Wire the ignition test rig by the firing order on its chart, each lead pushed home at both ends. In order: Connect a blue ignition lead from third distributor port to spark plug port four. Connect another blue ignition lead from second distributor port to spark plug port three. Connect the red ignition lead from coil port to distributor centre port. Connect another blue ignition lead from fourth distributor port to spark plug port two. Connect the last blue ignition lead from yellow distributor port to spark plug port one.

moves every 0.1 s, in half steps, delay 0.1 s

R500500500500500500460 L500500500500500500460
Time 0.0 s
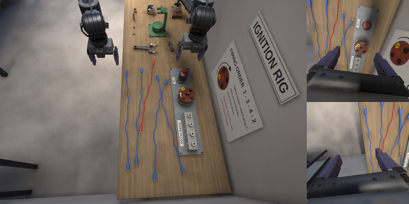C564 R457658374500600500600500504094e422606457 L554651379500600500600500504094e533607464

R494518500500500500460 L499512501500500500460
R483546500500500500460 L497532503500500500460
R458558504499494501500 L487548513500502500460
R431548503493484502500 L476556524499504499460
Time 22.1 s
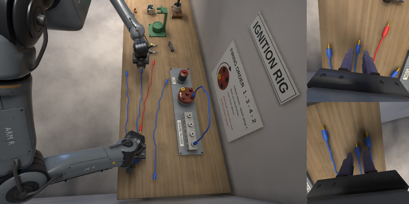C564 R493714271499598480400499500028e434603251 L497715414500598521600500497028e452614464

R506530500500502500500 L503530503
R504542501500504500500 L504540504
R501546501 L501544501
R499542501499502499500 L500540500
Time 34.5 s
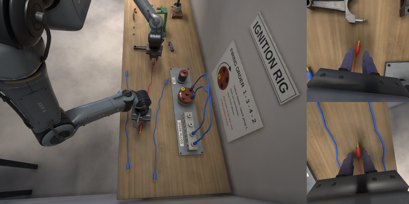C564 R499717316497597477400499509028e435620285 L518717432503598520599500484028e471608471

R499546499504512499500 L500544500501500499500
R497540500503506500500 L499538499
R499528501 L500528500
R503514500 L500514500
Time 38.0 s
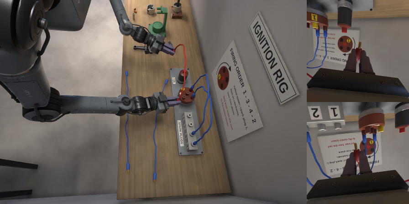C564 R549684341593526526472503596014e424619302 L547682414593528474528494596014e451607475

R560516591 L561516411e545542421
R562518571500500500500 L568518429e547530431
R559518543 L563520455501500501500e544520445
R536512521 L539512480
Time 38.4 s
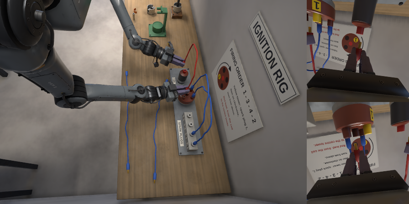C564 R562688358594522527473500596014e441622315 L561685397594522473528500596014e459616458

hold
hold
hold
hold
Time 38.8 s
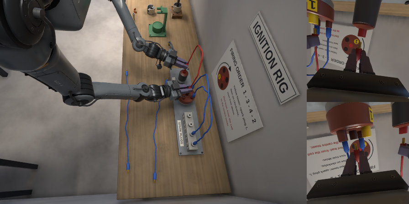C564 R565689360594522527473500596014e447622317 L564686395594523473528500596014e463618454

hold
hold
hold
hold
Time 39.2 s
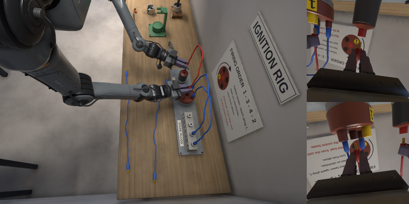C564 R565689360594522527473500596014e447622317 L564686395594523473528500596014e463618454

hold
L500502500
R501506501 L500508500
R503512500 L500514500
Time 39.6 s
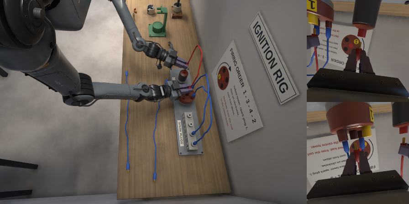C564 R565689360594522527473500596014e447622317 L564686396594523473528500596014e463618454

R503514500 L501516499
R503514500 L501516499
R500514500 L500514500
R500512500 L499512501
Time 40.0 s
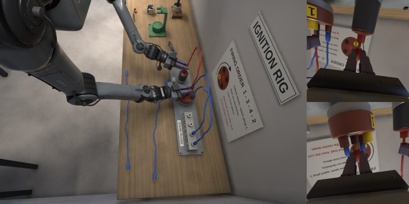C564 R566692360594522527473500596014e450622317 L564690395594522473528500596014e463619451

L500508500
hold
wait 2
R500512500 L500512500
R500520500 L500520500
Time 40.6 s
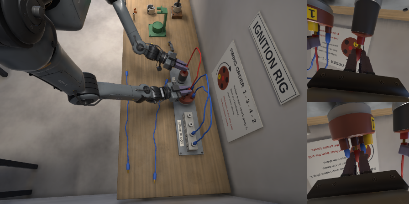C564 R566693360594522527473500596014e451622318 L564691395594522473528500596014e463619450

R500524500 L500526500
R500528500 L500528500
R500532500 L500532500
R500530500 L500530500
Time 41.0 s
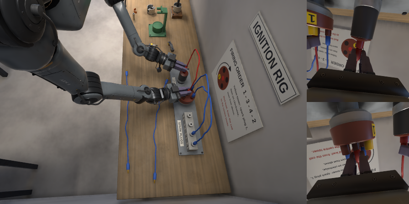C564 R566696360594520527473500596014e455621318 L564693395594521473528500596014e464620446

R500532500 L500532500
R499530501 L500530500
R500520500 L500520500
R500510500 L500510500
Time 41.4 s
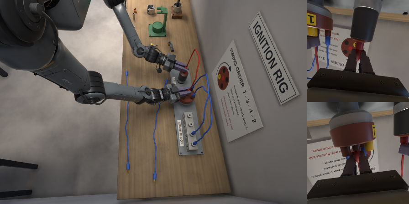C564 R566696360595518527473500596014e456621319 L564694395595518473527500596014e464620444

R500504500 L500504500
R500500500 L500500500
hold
hold
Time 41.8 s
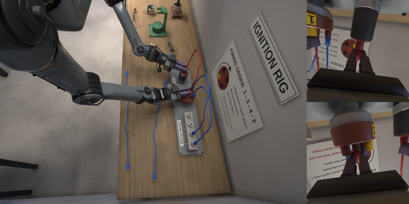C564 R566696360594521527473500596014e454622318 L564693395594521473528500596014e464620447

hold
R500500500501500501514 L500500500500500503514
hold
hold
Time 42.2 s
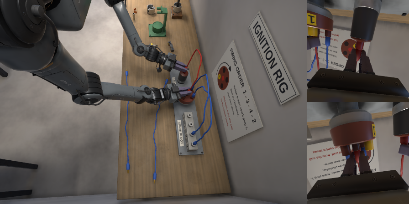C564 R566696360594521527473499596014e454621318 L564693395594521473528500596014e464620447

R499500501499500501500
hold
hold
hold
hold
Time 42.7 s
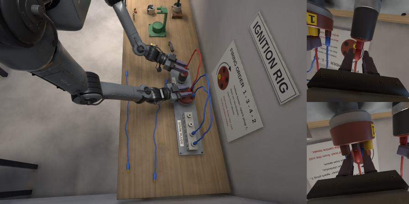C564 R566695360594522527472500596028e454621318 L564693395594522473528500596028e464620447

R470494485 L475496506510500504500
R441488466497500503500 L451492514521502507500
R423492439486498509500 L445494514537506513500
R435488415475498515500 L461494509548508519500
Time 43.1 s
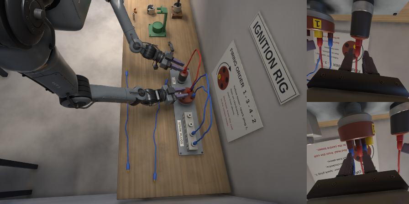C564 R557694355593524527472501596028e445622315 L557693397592529475529490595028e460618453

R464490399462496522500 L472492506553512520500e508476552
R483496394454492528500 L469496506553514523500e514478544
R497500394451488531500 L472496506551516525500e513482535
R500504394451486531500 L470498502549520525500e516486527
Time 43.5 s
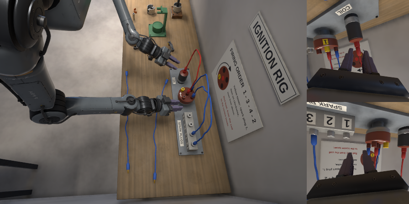C564 R549692333585548520465524591028e428620301 L550691399583553483542460582028e460613464

R494508394454484533500 L472502495549522525500
R484514396455482535500 L479506488547524526500
R477516394457478536500 L483516483544526529500
R470518399460476539500 L487526487542528529500
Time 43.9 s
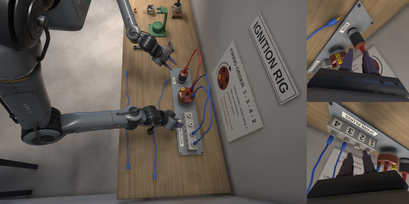C564 R547694309568573509445542572028e429618284 L544692397569572493564445554028e465611468

R464520402461474540500 L488530489539530532500
R459524405464472540500 L489532492537532533500
R454524406468470542500 L491532494535534533500
R447526408471468544500 L491530494533536535500
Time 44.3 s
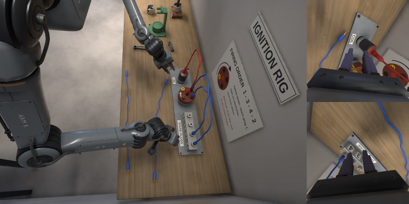C564 R539699288542591496420539546028e434615269 L541699395549587503585452520028e471612464

R446526409475468546500 L490532496529536536500
R446528412478468546500e537498491 L491532494528536538500
R445534410482470544500e538500492 L490534496523538539500
R445542410487474540500e538496487 L491534494519538538500
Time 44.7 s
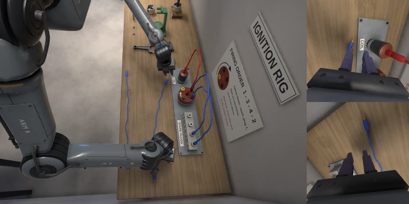C564 R527705268512598485403515518028e441613263 L540705394526596513596476486028e475616454

R456546424492484526500 L493542496516532532500
R467546448497492511500 L496544496510524524500
R481530473 L494530500504512513500
hold
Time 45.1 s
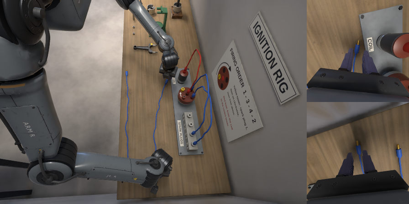C564 R518714253498598481400499507028e447611259 L539714393508598519593499464028e480618440

hold
L503498500500500500500
hold
hold
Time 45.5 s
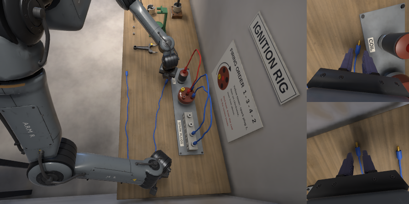C564 R518714253498598481400499507028e447611259 L538715394508598519593500463028e481618439

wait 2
R500502503
hold
R501500501
hold
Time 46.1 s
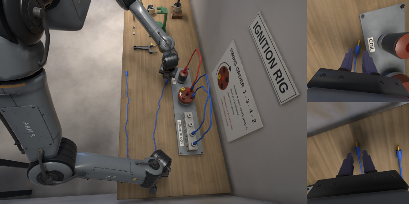C564 R518715253498598481400499507028e447611259 L538715394508598519593500463028e481618439

hold
R500518500497500500500 L500518500
R501534499 L500536500500502500500
R500542497 L500544500500504500500
R499544499 L500544500
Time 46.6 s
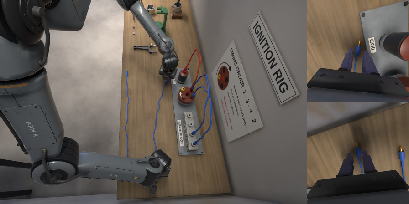C564 R518718253498598480400499507028e449611260 L538719394508598519593500463028e482617438

R499538501 L501538499
R500528500 L500528500
R500516500 L500514500
L500504500
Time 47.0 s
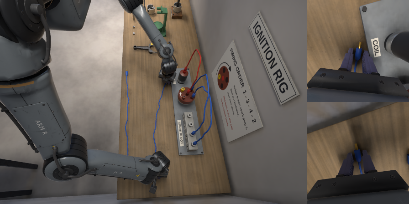C564 R518727253498598480400499507028e454612262 L538727394508598519592500462028e486617433

hold
hold
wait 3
R500498497
hold
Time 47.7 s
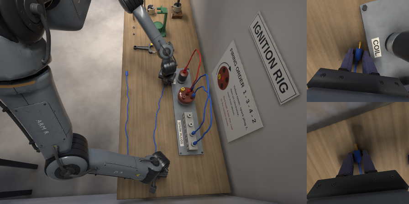C564 R518727253498598480400499507028e454612262 L538727394508598519592500462028e486617433

R500500500
hold
hold
R500500500499500501472 L500500500500500500472
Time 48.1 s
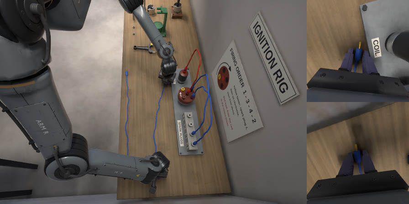C564 R518727253498598480400499507028e454612262 L538727394508598519592500462028e486617433

hold
R500500500500500500500
hold
hold
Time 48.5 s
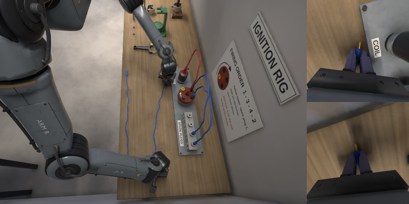C564 R518727253498598479400499507014e454612262 L538727394508598519592500462015e486617433

hold
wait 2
R503466503500502497500 L501472499499498499500
R507434504501504493500 L501444499494496494500
R509426506508514477500 L501438499484486485500
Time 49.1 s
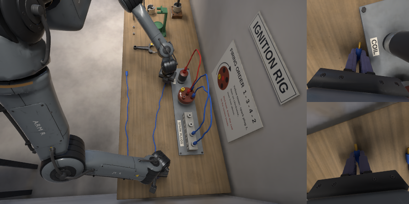C564 R518722253499598479400501508014e452612261 L539723393509598518593498463014e485617435

R514432508515528462500 L503446497474474472500
R516444512520532456500e414484494 L501454496468468469500
R523452514523532453500e421488507 L503458494464470471500
R527456515526532453500 L508460494461470471500
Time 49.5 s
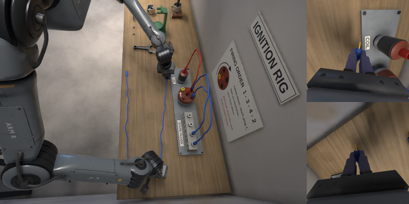C564 R521708255523597489408525529014e436608257 L539711392526597502595475484014e475617450

R529458516529532456500 L507460493460470472500
R530462521532530458500 L508460491459472477500
R532464522535528458500 L511460491457474478500
R533468526539526460500 L510462490456474480500
